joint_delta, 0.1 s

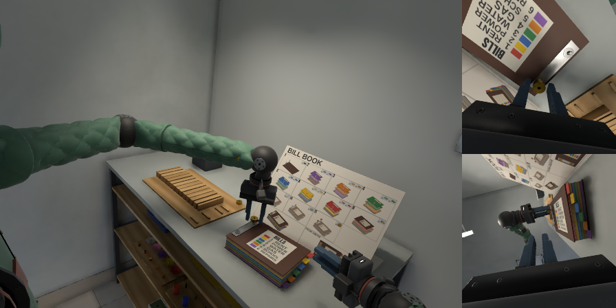R joints 73 66 -89 110 -2 34 -16, 731 -202 137, 20 98 -7, 0 -7 -100, 14. L joints 83 33 -86 99 -96 91 -84, 792 63 73, 0 0 -100, -50 86 0, 34. Torso joints 567. Base. Camera 139 -436 605, 67 65 -36, 72 -68 10

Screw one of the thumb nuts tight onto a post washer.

R501500500500500500501500 L501500500500500500780500 B500500500
